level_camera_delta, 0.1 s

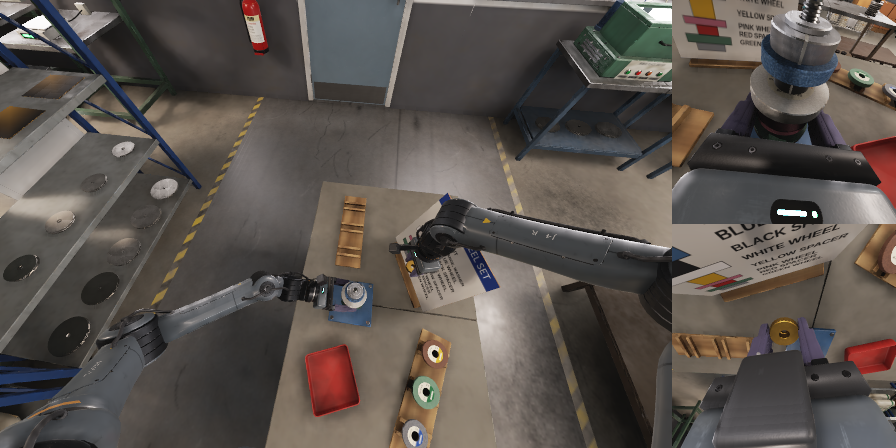R 241 677 226, 0 100 0, 13 0 -99, 39. L 52 761 151, 94 35 -6, -6 0 -100, 69. Base. Camera 859, 0 87 49, 100 0 0

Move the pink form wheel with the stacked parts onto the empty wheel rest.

R500500500500500500490 L500474500500500499490 B500500500
